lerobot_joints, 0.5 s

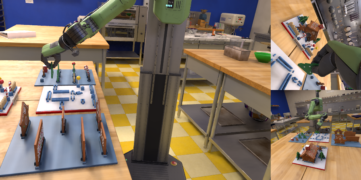R joints -1 50 100 -113 60, 324 -550 167, -49 -20 -85, 25 -96 8, 0, tips 14 38 124, 23 52 126, 6 54 125, -10 43 56. Torso joints 901. Base. Camera 1326 -166 471, -93 1 -36, -2 100 8
{"j1.pos": -0.9, "j2.pos": 49.6, "j3.pos": 100.1, "j4.pos": -113.5, "j5.pos": 60.1, "grip.pos": 0, "thumb_x.pos": 14.5, "thumb_y.pos": 38.1, "thumb_z.pos": 123.9, "index_x.pos": 23.1, "index_y.pos": 52.3, "index_z.pos": 125.7, "middle_x.pos": 5.9, "middle_y.pos": 53.7, "middle_z.pos": 124.9, "ring_x.pos": -9.9, "ring_y.pos": 42.8, "ring_z.pos": 56.1, "t1.pos": 900.6, "forward.pos": 0.0, "left.pos": 0.0, "turn_left.pos": 0.0}

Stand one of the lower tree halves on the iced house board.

{"j1.pos": -1.0, "j2.pos": 49.6, "j3.pos": 100.1, "j4.pos": -113.4, "j5.pos": 60.2, "grip.pos": 0, "thumb_x.pos": 17.1, "thumb_y.pos": 56.5, "thumb_z.pos": 116.5, "index_x.pos": 20.6, "index_y.pos": 40.6, "index_z.pos": 120.8, "middle_x.pos": 5.6, "middle_y.pos": 46.6, "middle_z.pos": 121.7, "ring_x.pos": -9.9, "ring_y.pos": 43.3, "ring_z.pos": 56.1, "t1.pos": 900.6, "forward.pos": 0.0, "left.pos": 0.0, "turn_left.pos": 10.1}
